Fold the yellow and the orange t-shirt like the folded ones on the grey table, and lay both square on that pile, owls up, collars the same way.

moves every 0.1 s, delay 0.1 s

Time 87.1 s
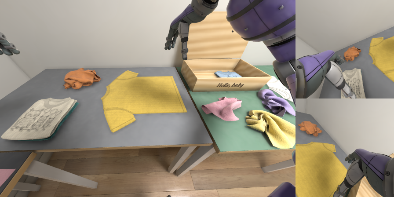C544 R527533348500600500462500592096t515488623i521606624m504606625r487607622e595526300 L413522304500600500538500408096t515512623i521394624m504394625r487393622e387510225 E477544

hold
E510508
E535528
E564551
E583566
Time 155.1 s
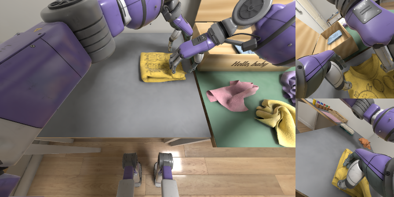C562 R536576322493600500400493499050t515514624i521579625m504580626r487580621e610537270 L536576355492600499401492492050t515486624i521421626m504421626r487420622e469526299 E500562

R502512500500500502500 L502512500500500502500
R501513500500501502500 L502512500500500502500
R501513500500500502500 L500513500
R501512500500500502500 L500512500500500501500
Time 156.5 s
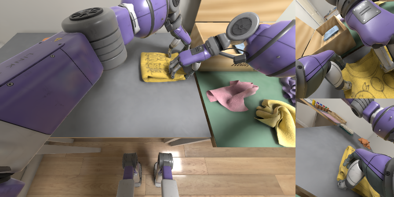C562 R537584322487599500401487500047t515515624i521577625m504577625r487577621e611542267 L537584355488599499401488492045t515484624i521423625m504424625r487423622e476530297 E500562

R497503499t500505500i500495500m500495500r500495500 L496503501499500503500t500496500i500505500m500505500r500506500
R497503500499500503500i500495500m500495500r500495500 L497503500500500503500t500496500i500505500m500505500r500506500
R496503500499500503500t500505500i500495500m500495500r500496500 L496503500500500503500t500496500i500505500m500505500r500506500
R496504500t500505500i500495500m500495500r500496500 L495503501500500503500t500495500i500505500m500505500r500506500
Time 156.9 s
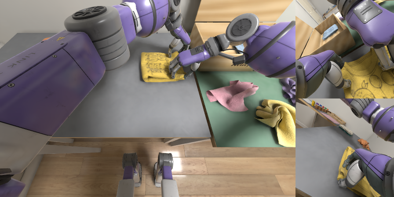C562 R535584322485599500401485500037t515519625i521572625m504572625r487571621e611542267 L536584355485599499401485492035t515479625i521428625m504430625r487430622e477529297 E500562

R497504500500499502500t500505500i500495500m500495500r500496500 L495503501t500495500i500505500m500505500r500506500
R497504500500499503500t500506500i500494500m500495500r500496500 L495503501500500503500t500495500i500505500m500506500r500506500
R496504500500500503500t500506500i500494500m500495500r500496500 L496502500t500494500i500505500m500506500r500506500
R496504499499500503500t500506500i500494500m500495500r500496500 L496502500499500503500t500495500i500505500m500506500r500506500
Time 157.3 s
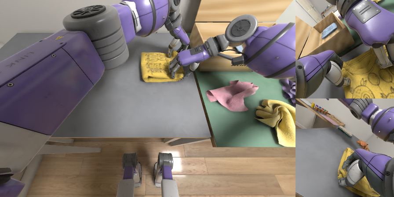C562 R534584322482598500402482499029t515522625i521566626m504566625r487566621e610543267 L534584355482598499402482492024t515474625i521434625m504436626r487438622e478529297 E500562

R496504499t500507500i500494500m500495500r500496500e500500500 L496502501499500503500t500494500i500505500m500506500r500506500
R496504500499500502500t501507500i500493500m500494500r500496500 L496502501t500494500i500505500m500506500r500506500
R497504500500500503500t501507500i500493500m500494500r500496500 L496502500500500502500t500493500i500506500m500507499r500506499
R496504500500500503500t500507499i500492499m500494499r500495500 L496502501500500502500t500492499i500506500m500507499r500507499
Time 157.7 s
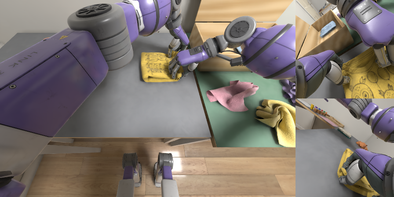C562 R533584322479598500402479500017t515528625i521559626m504560626r487561621e610543267 L533584355479598498403479493014t515469625i521439626m504442627r487446622e479528296 E500562

R497504499500500502500t500508499i500491498m500494499r500495500 L497502501500500503500t500496499i500507500m500508499
Rt500506499i500492498m500494499r500495500 Li500508499m500508499
Rt501503499m501494499r500495500 Li500510498m500503498r501502500
R499504500499500500500t501509498m501497499r500493500 L498502500i500509498m500501498
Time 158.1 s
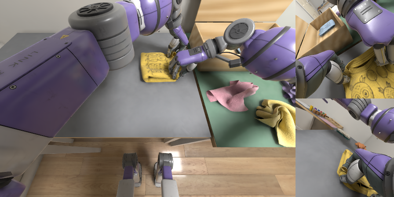C562 R532584322476597500403476499009t514530625i522553626m503555626r487555622e610544266 L532584355476597498403476493010t515471626i521444627m504447627r487452622e481528296 E500562

Rt503522493i498489495m501494497r500493500 Lt501480494i499510496m501507496
Rt504534487i497483492m500492495 Lt503468489i498516493m501511495
Rt505536484i497481491m500491495r502493497 L499502501t504460483i498520490m501513494
R501505499r502492496 Lm501512494
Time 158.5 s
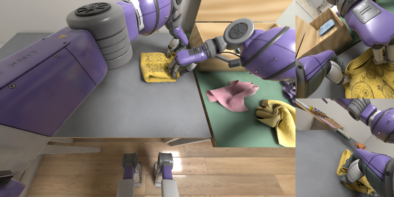C562 R531584322476597500403476499005t514532625i522551625m504554625r486551623e610544267 L532584355476597498403476493007t515471626i520449626m504449626r488452622e480528296 E500562

Ri495482491m501490495 Lt505460482i499520490m501512494
Rt505534485i496481491r501494497
Rt505535485i496480491
hold
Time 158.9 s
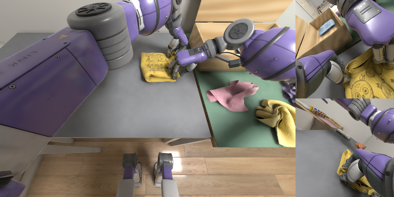C562 R531584322475597500403475499004t513533624i522551626m503554625r487549622e610544266 L532584355476597498403476493006t516469625i522448626m509449626r488452622e480528296 E500562

Ri498479490m502489495
Rt506535484i497478490
hold
Rt506536484
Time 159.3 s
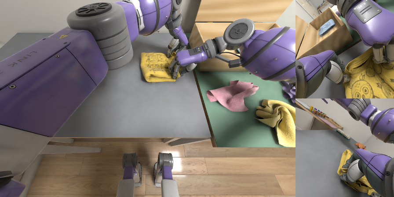C562 R531584322475597500403475499004t513533625i521551626m504553625r487549622e610544266 L532584355476597498403475493006t516469625i522448626m509449626r488452622e480528296 E500562

Rm501489495
Rm501488495
hold
hold
Rt506538483
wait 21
R500501499 L499498501
R499497499 L498494500500500499500
R498493499499500499500 L497490500
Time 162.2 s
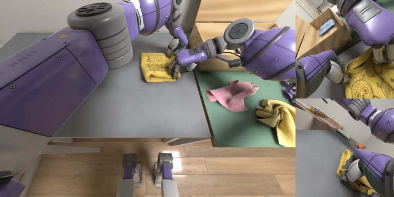C562 R531583322476597500403476499004t514533625i522550626m504553626r487549622e610544266 L532584355475597498403475493006t516469625i522448626m509449626r488452622e480527296 E500562

R496489499i496479490 L496487501500500499500
R496485500500500499500 L496485501500500499500
R497483500500500499500 L496483500
R496483500500500498500i496479490 L496483500500500499500e489489503
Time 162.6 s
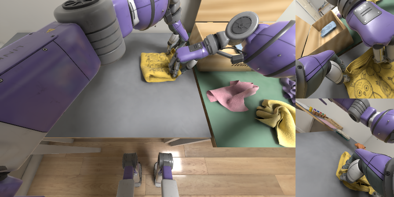C562 R530579321477597500403477500003t514533625i522550626m504553626r487548621e610542267 L530579355477597498403477493006t516469625i522448626m509449626r488453622e475526298 E500562

R496483500 L496483500e492488502
R496484500 L496485500500500499500
R497485500 L497486500
R497488500500500499500 L498488500500500499500
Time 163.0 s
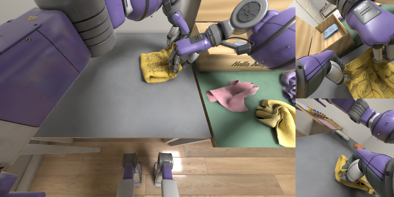C562 R529572322478598500402478500003t513533625i522550625m504553626r487547621e609540269 L529572355478598499403478493006t516469625i522448626m509449626r488453622e471521299 E500562

R498491500 L498490500
R499495500 L498494500500500499500
hold
hold
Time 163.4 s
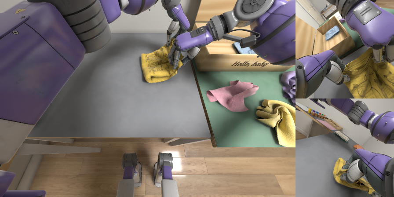C562 R528568322479598500402479499003t513533625i522550625m504553626r487547621e609538271 L528568355479598499403479492006t516469625i522448626m509448626r488453622e469520299 E500562

R500500500
hold
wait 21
R497497499 L498497500
R495494499500500499500 L495494499500499499500
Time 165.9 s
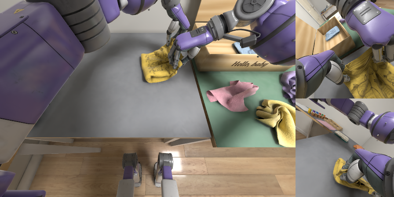C562 R528568322479598500402479500003t513533625i522550625m504553626r487547621e609538270 L528568355479598499402479493006t516469625i522448626m509448626r488453622e469520299 E500562

R492491499500499499500 L492491499
R491490499500499499500e496492507 L490490499500499499500
R490488498500499499500 L489489499500499498500
R489487498500499498500 L489488498
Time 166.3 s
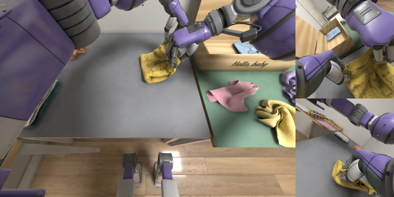C562 R525565321481598499402481499003t513533625i522550625m504553626r487547621e608537273 L525565354481598499402480491006t516469625i522448626m509448627r488453622e464518300 E500562

R488486497500499498500 L487486498500499498500
R488485497500498498500 L486484498500499498500
R488484497500498498500 L485483497500498498500
R488482497500498498500 L485483496500498498500
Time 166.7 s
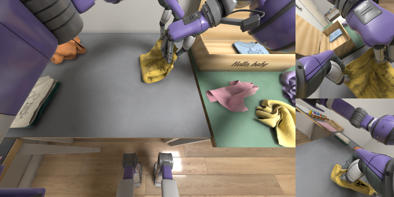C562 R520559320483599499401483496003t513533625i522550625m504553626r487547621e605534276 L519559354483599499402483490006t516469625i522448626m509448627r488453622e456517301 E500562

R488482496500498498500 L484483496500498498500
R488482496500498498500 L484482496500498497500e479489499
R487481496500497497500 L483481496500497497500e478490498
R487481495500495497500 L482481495500495497500e476492497
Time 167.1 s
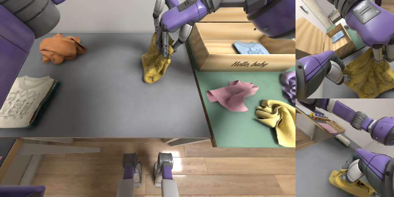C562 R515552319487599499401487493003t514533625i522550625m504553626r487547621e601531281 L513552352487599499402487486006t516468625i522448626m509448627r488453622e446514300 E500562

R487481495501494497500 L482481494500495497500
R488480495501494497500 L482480494500495497500t504462483
R489480494500494497500 L483480493500495497500
R491481493500494497500 L484481492500495497500
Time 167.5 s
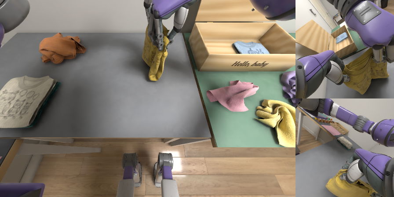C562 R510543316491600499401491485003t514533625i522550625m504553626r487547621e595526286 L506543349491600498403491479006t515468625i522448626m509448627r488453622e436510299 E500562

R495482493501493497500 L486482492501494497500
R498482493501492497500e492485505 L488482491501493497500
R500483492500490498500 L490483489501490497500
R502484492500489498500 L491484488500489498500
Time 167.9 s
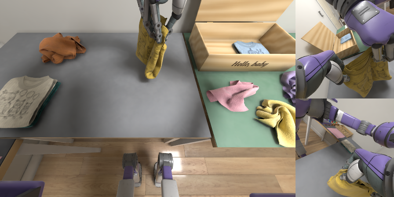C562 R508536313496600499403495475003t514533625i522550625m504553626r487547621e590520289 L500536346496600499405496470005t515468625i522448626m509448627r488453622e427508295 E500562

R505484491501488498500 L493485487500489498500e483487490
R506486491501489498500 L494487487500490498500e483488489
R507488492501490498500 L494487487501490499500e486491491
R506489492500491498500 L495488488501491499500t505462483e488493492
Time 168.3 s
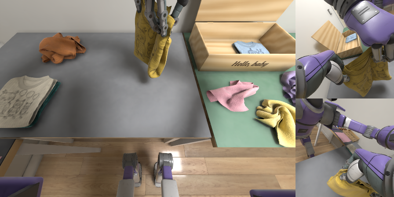C562 R510530310498600499409498460003t514533625i522550625m504552626r487547621e588517291 L498530340499600499410498456005t514468625i522448626m509448627r488453622e419504291 E500562

R506490493500492499500 L497491489500493499500e491493493
R506492494500493499500 L497492491500494499500
R504495497
L500498498
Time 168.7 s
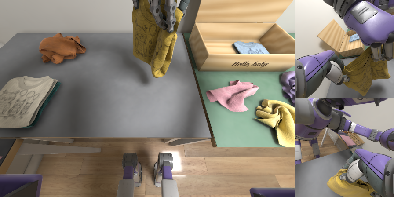C562 R513526307500600499414500450003t515533625i522550625m504552626r487547621e587515291 L496526336500600500415500447005t514468625i522448626m509448627r488453622e415501288 E500562

R500500500
L500500500
hold
hold
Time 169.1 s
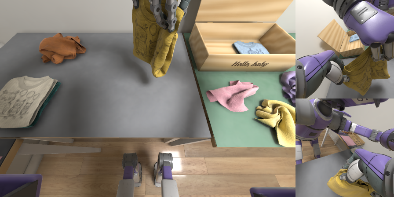C562 R513526307500600499414500450003t515533625i522550625m504552626r487547621e586514291 L496526336500600500415500447005t514468625i522448626m509447627r488453622e415501288 E500562

hold
hold
hold
hold
